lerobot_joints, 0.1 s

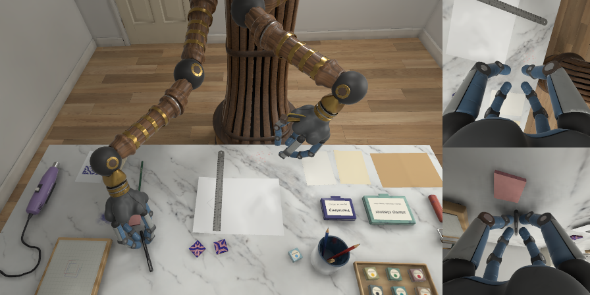R joints 2 63 47 42 -16 -76 -106, 997 -418 26, 46 20 -87, 22 92 33, 24, tips 0 -22 179, 22 0 180, 0 22 179, -22 0 179. L joints -51 91 96 93 -72 -101 19, 725 49 146, -2 -42 -91, -48 -79 38, 40, tips 0 30 179, 30 0 179, 0 -30 179, -30 0 179. Torso joints 224. Camera 1258 -102 852, -60 -7 -80, -5 100 -6
{"right_j1.pos": 1.7, "right_j2.pos": 63.5, "right_j3.pos": 46.9, "right_j4.pos": 41.6, "right_j5.pos": -16.1, "right_j6.pos": -76.4, "right_j7.pos": -105.5, "right_grip.pos": 12, "right_thumb_x.pos": 0.0, "right_thumb_y.pos": -21.7, "right_thumb_z.pos": 179.4, "right_index_x.pos": 22.3, "right_index_y.pos": 0.1, "right_index_z.pos": 179.6, "right_middle_x.pos": 0.0, "right_middle_y.pos": 22.1, "right_middle_z.pos": 179.3, "right_ring_x.pos": -22.1, "right_ring_y.pos": 0.0, "right_ring_z.pos": 179.3, "left_j1.pos": -50.6, "left_j2.pos": 90.5, "left_j3.pos": 96.4, "left_j4.pos": 93.4, "left_j5.pos": -72.4, "left_j6.pos": -101.5, "left_j7.pos": 18.8, "left_grip.pos": 20, "left_thumb_x.pos": 0.0, "left_thumb_y.pos": 29.7, "left_thumb_z.pos": 178.9, "left_index_x.pos": 29.8, "left_index_y.pos": 0.0, "left_index_z.pos": 178.7, "left_middle_x.pos": 0.0, "left_middle_y.pos": -29.8, "left_middle_z.pos": 178.7, "left_ring_x.pos": -29.7, "left_ring_y.pos": 0.0, "left_ring_z.pos": 178.9, "t1.pos": 223.9}

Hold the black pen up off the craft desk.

{"right_j1.pos": 1.7, "right_j2.pos": 63.4, "right_j3.pos": 47.0, "right_j4.pos": 41.7, "right_j5.pos": -16.0, "right_j6.pos": -76.4, "right_j7.pos": -105.6, "right_grip.pos": 7, "right_thumb_x.pos": 0.0, "right_thumb_y.pos": -16.1, "right_thumb_z.pos": 176.8, "right_index_x.pos": 14.2, "right_index_y.pos": 0.1, "right_index_z.pos": 175.5, "right_middle_x.pos": 0.0, "right_middle_y.pos": 14.5, "right_middle_z.pos": 175.3, "right_ring_x.pos": -14.5, "right_ring_y.pos": 0.0, "right_ring_z.pos": 175.3, "left_j1.pos": -50.6, "left_j2.pos": 90.6, "left_j3.pos": 96.3, "left_j4.pos": 93.5, "left_j5.pos": -72.4, "left_j6.pos": -101.5, "left_j7.pos": 18.7, "left_grip.pos": 21, "left_thumb_x.pos": 0.0, "left_thumb_y.pos": 29.4, "left_thumb_z.pos": 178.9, "left_index_x.pos": 30.1, "left_index_y.pos": 0.0, "left_index_z.pos": 178.8, "left_middle_x.pos": 0.0, "left_middle_y.pos": -30.1, "left_middle_z.pos": 178.8, "left_ring_x.pos": -30.2, "left_ring_y.pos": 0.0, "left_ring_z.pos": 178.8, "t1.pos": 223.9}
